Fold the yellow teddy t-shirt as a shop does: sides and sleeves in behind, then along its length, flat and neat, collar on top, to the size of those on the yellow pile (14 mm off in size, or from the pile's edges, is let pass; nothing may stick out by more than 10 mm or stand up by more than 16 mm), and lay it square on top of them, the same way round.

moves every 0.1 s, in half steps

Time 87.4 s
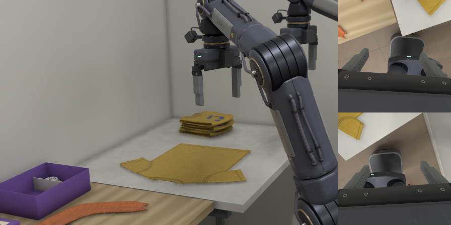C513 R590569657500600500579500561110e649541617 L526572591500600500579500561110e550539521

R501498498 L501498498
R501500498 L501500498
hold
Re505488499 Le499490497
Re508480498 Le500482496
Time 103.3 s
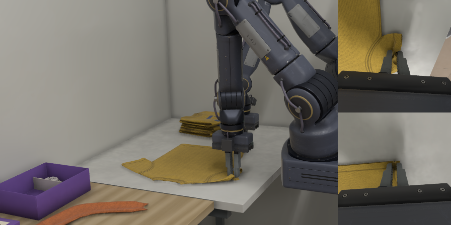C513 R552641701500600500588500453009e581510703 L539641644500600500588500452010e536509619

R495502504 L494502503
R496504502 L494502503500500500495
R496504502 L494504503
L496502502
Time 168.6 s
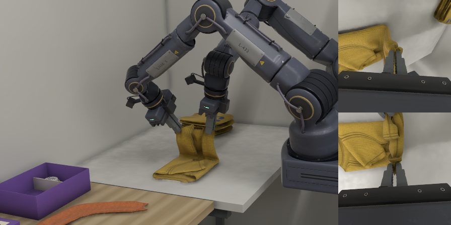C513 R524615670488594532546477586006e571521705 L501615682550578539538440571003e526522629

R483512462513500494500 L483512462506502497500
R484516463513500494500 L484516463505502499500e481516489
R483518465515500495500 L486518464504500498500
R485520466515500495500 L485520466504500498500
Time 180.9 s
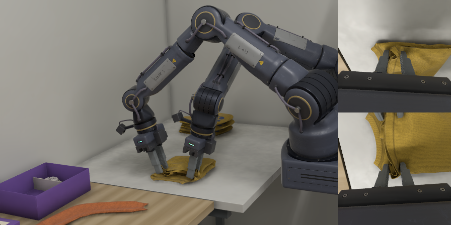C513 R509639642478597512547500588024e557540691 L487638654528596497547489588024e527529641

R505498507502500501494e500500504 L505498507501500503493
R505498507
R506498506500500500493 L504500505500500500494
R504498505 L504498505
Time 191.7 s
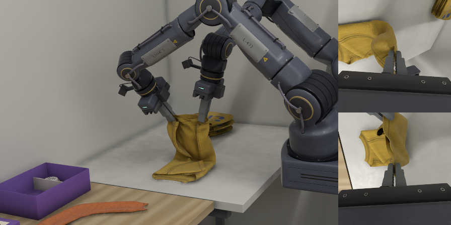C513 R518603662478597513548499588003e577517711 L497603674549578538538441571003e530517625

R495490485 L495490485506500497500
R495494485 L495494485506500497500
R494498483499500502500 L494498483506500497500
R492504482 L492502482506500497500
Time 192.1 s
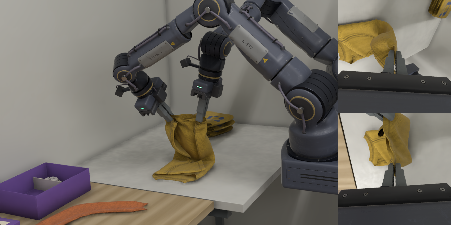C513 R516602659477597512548500588003e576517709 L495602671551575541537437568003e528517622

R492508482 L492506482506500497500
R493512480 L492512482506500497500
R493514480 L493514480506500497500
R491516479e479520488 L494516478506500497500
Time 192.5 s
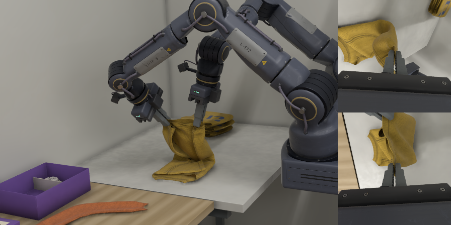C513 R514605655477596513548500588003e573519706 L493605667553572545535433565003e525520620

R493516480 L493516480
R493518480 L493518480504500498500
R493518480 L492518482504500498500
R495520481501500498500 L493522480504500498500
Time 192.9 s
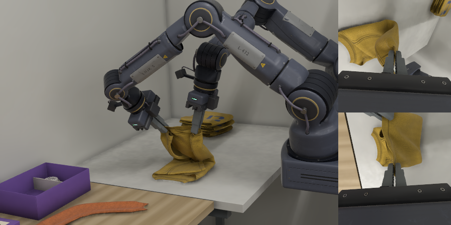C513 R512609650477597513548500588003e569523702 L490609662554570547534431564003e521523618

R494522483503500499500 L494522483503500499500
R495524485504500498500 L496522484503500499500
R495524485504500498500 L495524485503500499500
R495524485505500499500 L495524485
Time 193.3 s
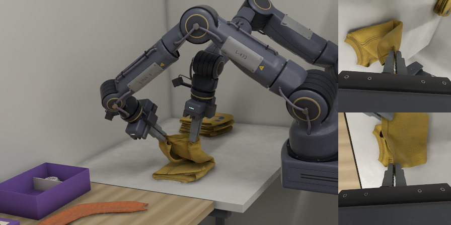C513 R510614647479597515548497588003e566526698 L489614659555568548534429562003e518527616

R496522486505500499500 L497522489
R500514493 L500514493
hold
hold
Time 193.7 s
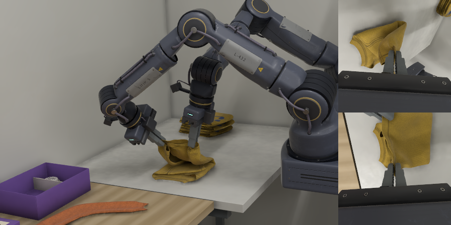C513 R510617646480596517548495588003e564529694 L488617657555568548534429562003e517529616

hold
hold
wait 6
R500508496506498497500 L501508494
R499520490510498494500 L499518490
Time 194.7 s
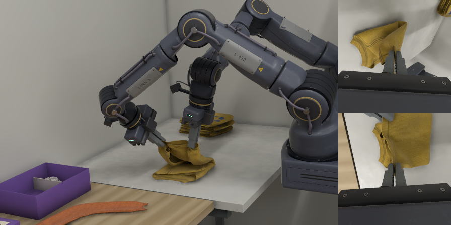C513 R509618645481596519547492588003e563529693 L488618657555568548534429562003e517529616

R496526486511498493500 L496526486
R497524489513500494500 L497524489
R498524492513500494500 L500524493
R500526493512500495500 L500524493
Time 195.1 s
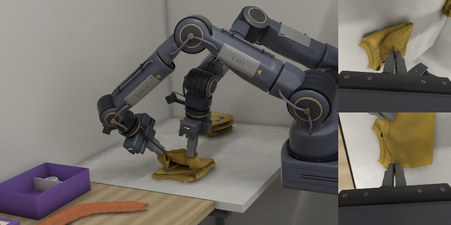C513 R508624643486595528546482587003e560535685 L487624655555568548534429562003e514532615

R500526493513500494500 L500524493
R500524496513500494500 L499524495
R500522496513500494500 L500524496
R500522496516500493500 L500524496
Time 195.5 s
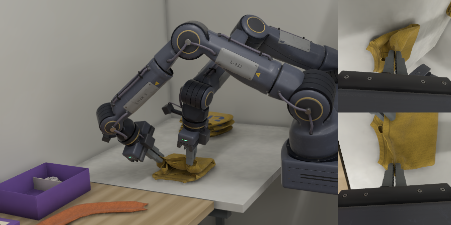C513 R508629642491593536545471585003e558541677 L486629653555568548534429562003e512536615

R500522496516500493500 L500522496e492520507
R502522497516498493500 L499520497
R501520498514500492500 L501520498
R502518497513500494500 L501518498
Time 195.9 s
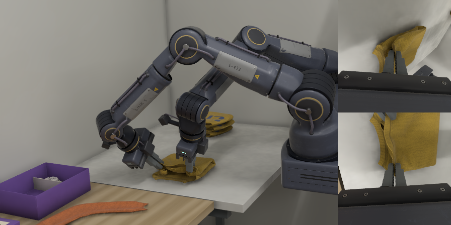C513 R507634641496589546543460581003e557548669 L486634652555568548534429562003e511540616

R503512499509500496500 L501510498
hold
hold
hold
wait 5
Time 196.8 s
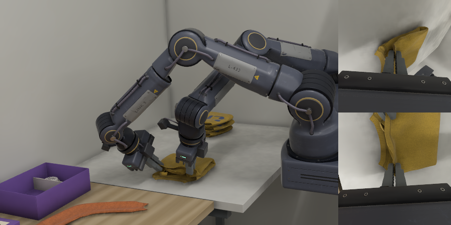C513 R508635641497587548542457580003e556551666 L486635652555568548534429562003e510541616

R503498502499500502510 L503498502500500500510
R502496504499500502506 L503496502500500500506
R504496505499500502514 L504494505500500500514
R505496507 L506492506
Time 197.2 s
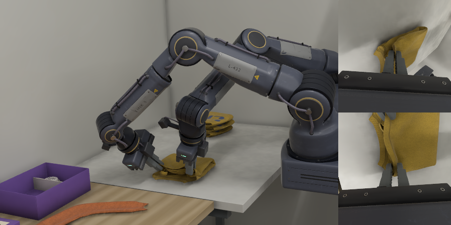C513 R508635641496588548543458580012e556550667 L486634653555568548533429562009e510540616

R507494508500500500515e496500514 L506492506500500500523
R508494509 L506492506
R507494508498502499516 L504492505
R500492500495500501500 L500492500
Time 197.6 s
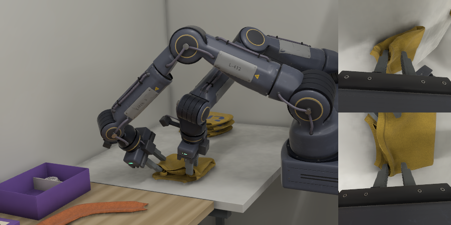C513 R509634643497588547543459580027e556549670 L487633654555568548533429562026e511539616

R497492489490500506500 L498492492
R496492486486500508500 L495490488
R496490486486500508500 L495490485
R497490489486500508500 L494488487
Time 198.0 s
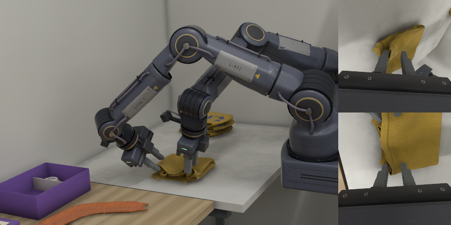C513 R507632640492592539545469584027e556546673 L485631651555568548533429562026e511539615

R497488489483500509504 L495486485
R498488492483500509500 L495484488
R499486495484500507506 L495484488
R499488497484500507500 L494480490
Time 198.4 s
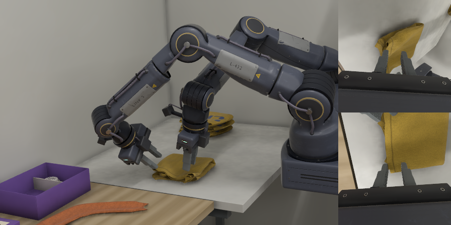C513 R506630638486595528546481587033e557542678 L483628648555568548533429562026e511538613

R502486501484500507507 L496478491
R505482507484500507500 L499472495
R506478513484500507503 L499468495501500498500
R509476521485500505500 L498460496503500499500
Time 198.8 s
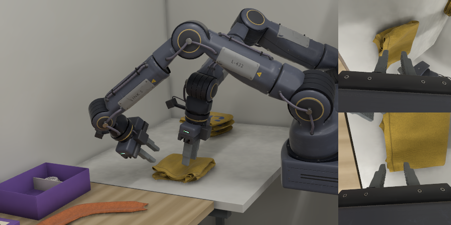C513 R507626640481597517547493588038e559537686 L482623647556568548533429562026e512535612

R512478528485500503500 L498458496504500498500
R513478533485502503500 L497456498504500498500
R512478535486502501504 L497456498504500498500
R512482535486500501500e512490563 L499456497
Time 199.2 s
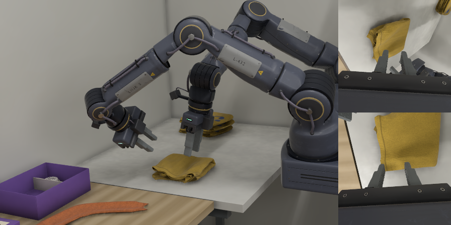C513 R509622646480598507548503588042e563531698 L481614646556566550532427560026e513532610

R511488537487498499500 L501462498503500499500
R510494538489500498500 L502468501503500499500
R510498536490500497500 L502474501503500499500
R508500535490500497500 L503476502503500499500e502498504
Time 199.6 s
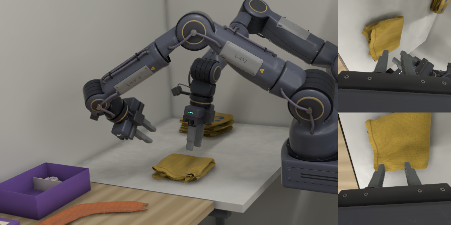C513 R511621654481598499547510588042e566530709 L481608646557564551531425559026e515530608

R506500538490498497503 L503478502503500499500e504496505
R506498538490498497500 L503480502
R505500540491500495500 L503480502503500499500
R503500539491500495500 L504484505
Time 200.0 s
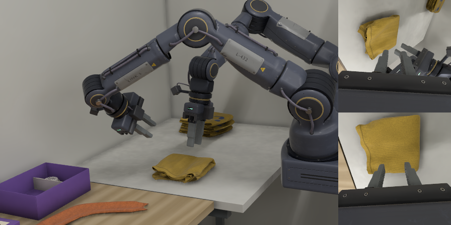C513 R511621662484598493547514587044e569531719 L481604646557563552531424557026e516528609

R501500538493498496500 L504486505
R503502539493498496500 L506486506
R504502537494498494500 L506488506501500498500
R502502536494500494500 L506490506
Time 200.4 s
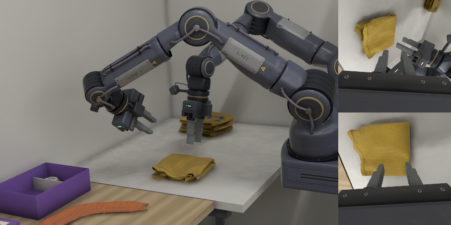C513 R512622670487598488546517587045e571533726 L482602648558562553530424557026e517527608

R502502533494500494500 L504492505
R502504533497498494500 L504492505
R502504529497498494500 L504494505
R502502517
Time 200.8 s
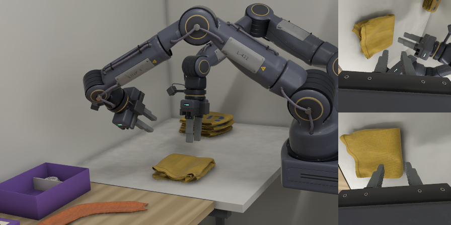C513 R511623676492598484547518587045e573536731 L482601648558562553530424557026e517527609

Re499510509
hold
hold
hold
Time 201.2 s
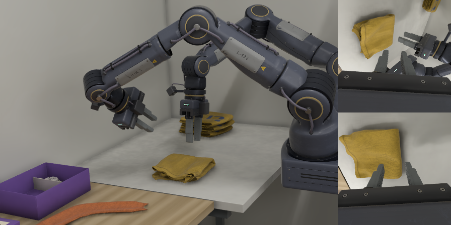C513 R511623676492598484547518587045e573537732 L482601648558562553530424557026e517526609

Re502478480
Re504456461
Re506448450
Re505452447
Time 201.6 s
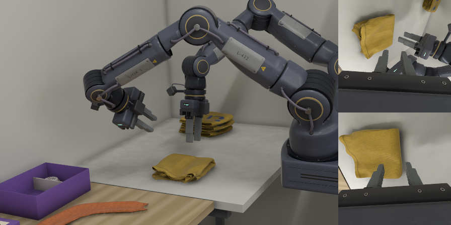C513 R511623676492598484547518587045e574529725 L482601648558562553530424557026e517527609

Re503458446
Re503462446
Re503468446
Re503472444
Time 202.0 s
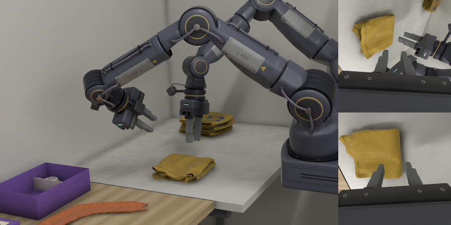C513 R511623676492598484547518587045e575521714 L482601648558562553530424557026e517527609

Re503476444
Re502480445
Re503482444
Re500486447
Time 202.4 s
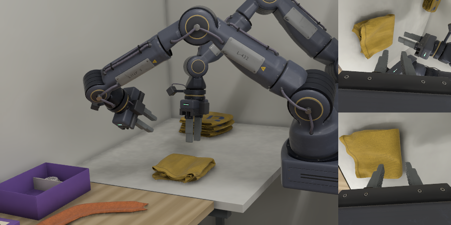C513 R511623676492598484547518587045e575516703 L482601648558562553530424557026e517527609

hold
hold
hold
hold
R503508502503500499500
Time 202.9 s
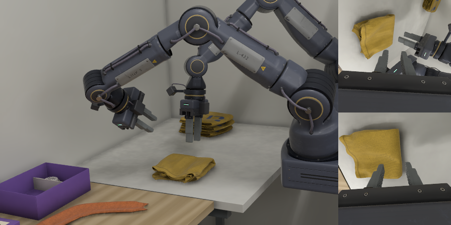C513 R511623676492598484547518587045e575515699 L482601648558562553530424557026e517526609

R504518505504498500500
R504524505505498499500
R504528505504498498500
R504530505504498498500
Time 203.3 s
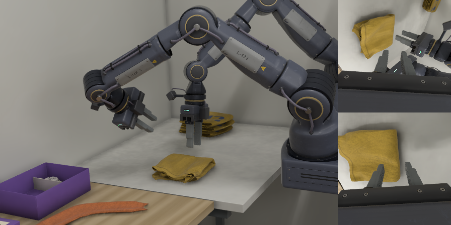C513 R512628677493599487546514588045e573517697 L482601648558562553530424557026e517526609

R504530505504500498500
R504530505505500499500
R503530502
R502526501
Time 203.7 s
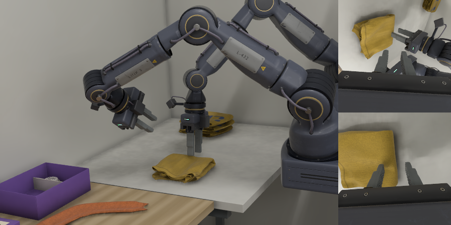C513 R512634677495599490546511588045e570520695 L482601648558562553530424557026e517526609

R503522502
R502516501500500500500
R502512501
R502508501
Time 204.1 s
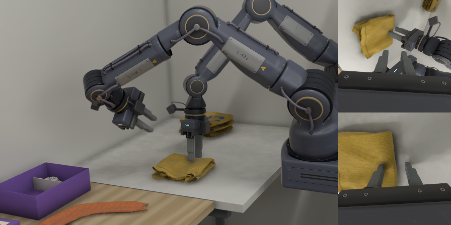C513 R512638678495599490546511588045e568523695 L482601648558562553530424557026e517526609

hold
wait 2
R503498499
R503500499
R503502499
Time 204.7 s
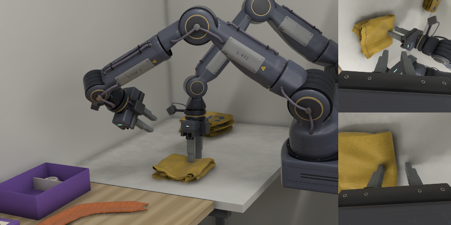C513 R512639678495599490546511588045e568523695 L482601648558562553530424557026e517526609

R502504501
R502504501
hold
hold
R503502499
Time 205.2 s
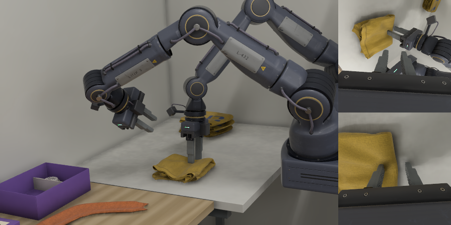C513 R512640678495599490546511588045e567524695 L482601648558562553530424557026e517526609

hold
hold
R502500501
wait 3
R503502499500500500495
hold
hold
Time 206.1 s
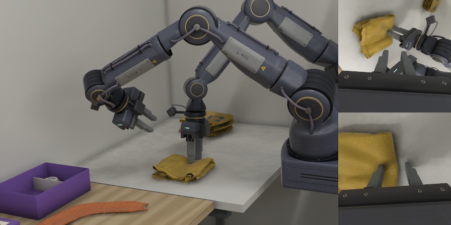C513 R512640677495599490546511588045e567524695 L482601648558562553530424557026e517526609

R502502501
hold
R503504502
R504504500503500499495
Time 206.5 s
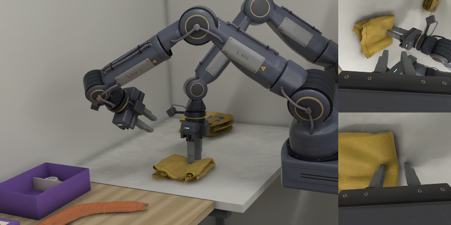C513 R512640677495599490546511588035e567524695 L482601648558562553530424557026e517526609

R503504499
R501502498501500498495
R502504497
R502504497500500500494
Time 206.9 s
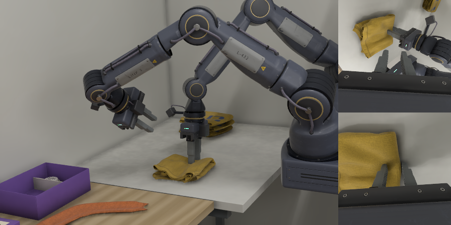C513 R511640676495599490546511588025e567524694 L482601648558562553530424557026e517526609

R500504496
R502504497501500498494
R502504497
R502506497501500498495
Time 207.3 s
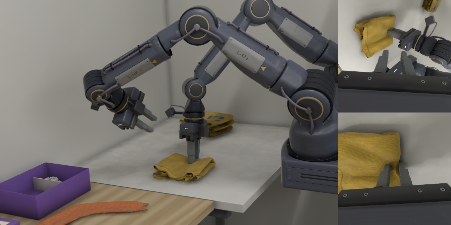C513 R511640676495599491546511588015e566525693 L482601648558562553530424557026e517526609

R502504497
R502504497500500500495
R500504496
R500504496500500500496
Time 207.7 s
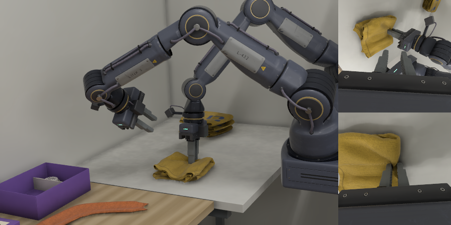C513 R510640675495599491545511588006e566525693 L482601648558562553530424557026e517527609

R501502494
R500502496
R500502496
hold
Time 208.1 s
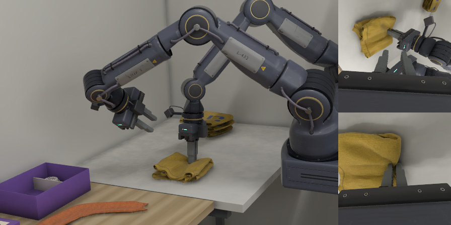C513 R510640674495599491545511588006e566525692 L482601648558562553530424557026e517527609

R502504497500500500490
hold
R503502499
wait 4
R502498497498500499500
R500492496496500500500
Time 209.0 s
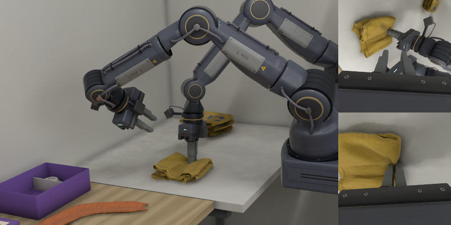C513 R510640673495599490546511588004e566525692 L482601648558562553530424557026e517526609

R498486492495500501500
R498482492494500503500
R498478492494500503500
R498476492494500503500
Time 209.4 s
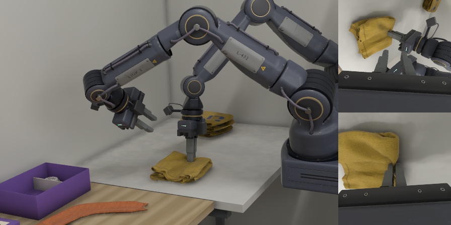C513 R509637672493599486545515588004e567524694 L482601648558562553530424557026e517526609

R496474491494500503500
R496472491494500503500
R498470492
R498468492497500501500
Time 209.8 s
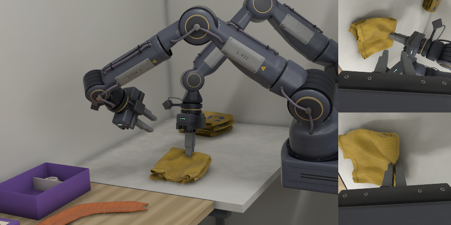C513 R508632670492598482545520587004e569521696 L482601648558562553530424557026e517526609

R498464492499500502500
R500464493
R500462496503500499500
R500462496504500498500
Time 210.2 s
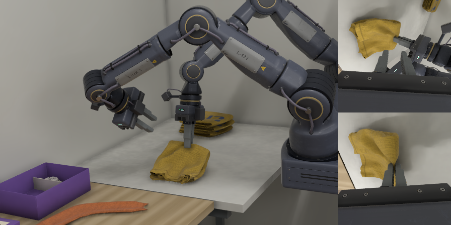C513 R507624668491598483545519587004e572518695 L482601648558562553530424557026e517526609

R499460495504500498500
R499458497506500497500
R501456498506500497500
R501458498506500497500
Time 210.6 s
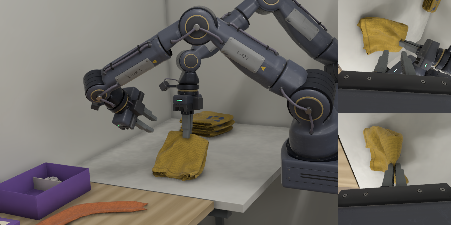C513 R507616667494599486546515588004e574515692 L482601648558562553530424557026e517526609

R502458501506498497500
R502456504506498497500
R505458507506498497500
R505460507508498498500
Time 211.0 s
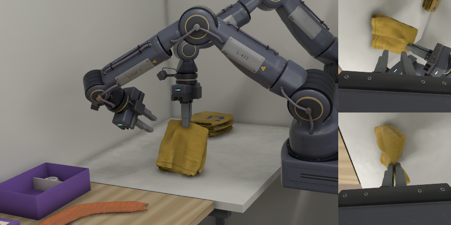C513 R507607668496600491545510589004e577513690 L482601648558562553530424557026e517526609

R504462509508496498500
R505462512506496497500
R505464512506496497500
R506468510506496497500
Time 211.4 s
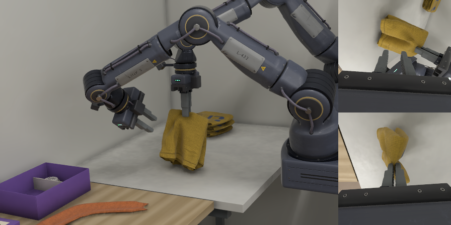C513 R507600670499600496543504590004e579511689 L482601648558562553530424557026e517526609

R505472507506496497500
R505474507506498497500
R503484506
hold
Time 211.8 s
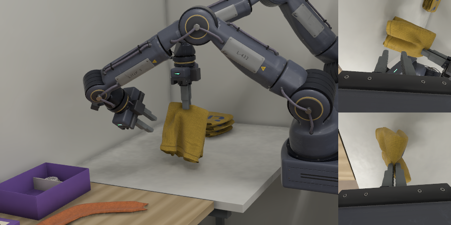C513 R508595671501600500541500591004e580510688 L482601648558562553530424557026e517526609

R503498502
hold
hold
hold
